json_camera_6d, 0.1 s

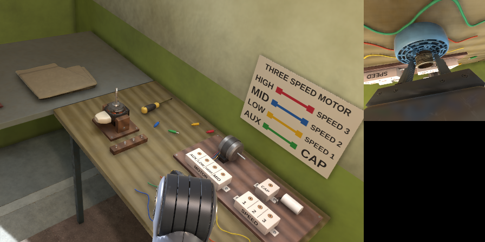R 41 240 1067, 25 29 92, -83 -43 36, 53. Base. Camera 869, 14 -79 -60
{"arm": {"position": [0.041, 0.240, 1.067], "rotation": [-0.498, 0.857, -0.132, -0.829, -0.426, 0.363], "gripper": 0.053}, "base": [0.000, 0.000, 0.000]}

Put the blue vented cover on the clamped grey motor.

{"arm": {"position": [0.040, 0.240, 1.067], "rotation": [-0.496, 0.860, -0.125, -0.829, -0.425, 0.364], "gripper": 0.013}, "base": [0.000, 0.000, 0.000]}
